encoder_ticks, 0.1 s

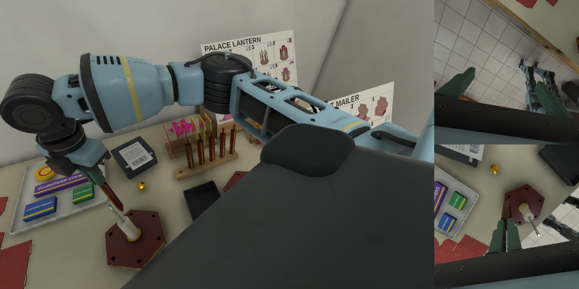R joints 104 17 -84 87 86 -95 130, 501 -42 1009, 1 -1 -100, -87 -49 0, 5. L joints 130 90 -82 132 -69 112 -134, 279 403 1147, 0 0 -100, 0 -100 0, 110. Torso joints 473. Base. Head -45 46. Camera 125 -57 1393, 49 -49 -72, -71 -71 0
3233,2237,1088,3033,3026,972,3527,5,3532,3071,1113,3548,1265,3326,526,110,473,0,0,2048,1537,2575

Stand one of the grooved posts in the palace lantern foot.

3237,2186,1078,3077,3032,973,3736,0,3534,3071,1115,3548,1267,3327,527,110,472,0,0,2048,1537,2575
